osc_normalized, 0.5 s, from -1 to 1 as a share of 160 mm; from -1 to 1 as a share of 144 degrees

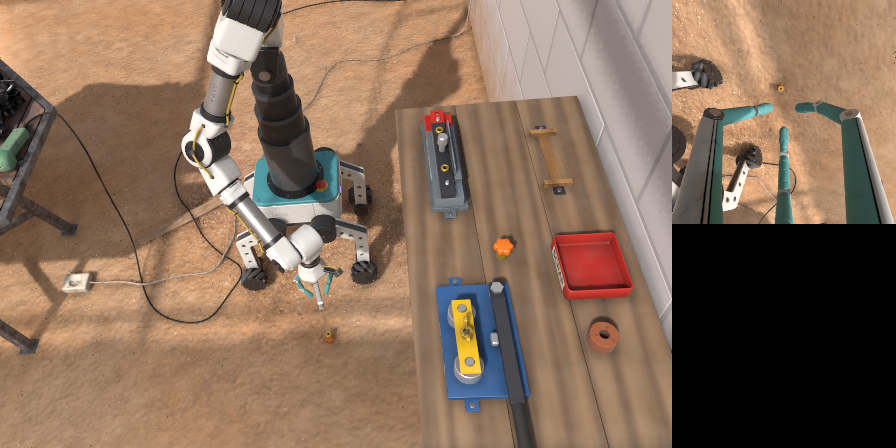R 78 -432 323, 0 -1 -100, -75 -67 1, 40, tips 0 -26 200, 23 13 199, -23 13 199. Base. Camera 294 -1316 1865, -8 60 -80, 99 0 -11

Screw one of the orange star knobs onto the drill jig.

[-0.021, -0.001, -0.299, 0.001, 0.004, 0.000, 0.55, 0.000, 0.000, 0.000, 0.000, 0.000, 0.000, 0.000, 0.000, 0.000, 0.000, 0.000, 0.000]
